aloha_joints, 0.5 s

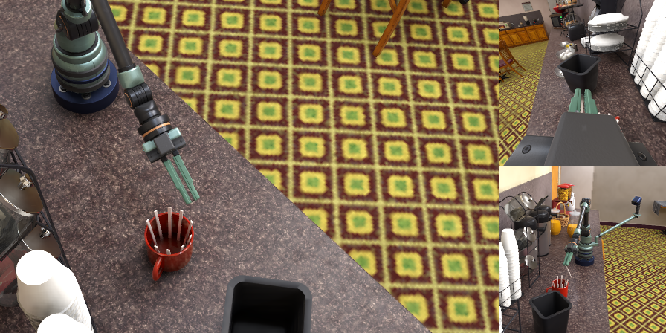R joints 30 9 124 -20 13, 482 -278 266, 80 -46 -39, -56 -80 -21, 7. Camera 789 -839 1446, -17 50 -85, 89 45 9
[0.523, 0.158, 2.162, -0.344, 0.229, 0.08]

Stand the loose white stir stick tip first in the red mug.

[0.580, 0.328, 2.180, -0.814, -0.007, 0.00]
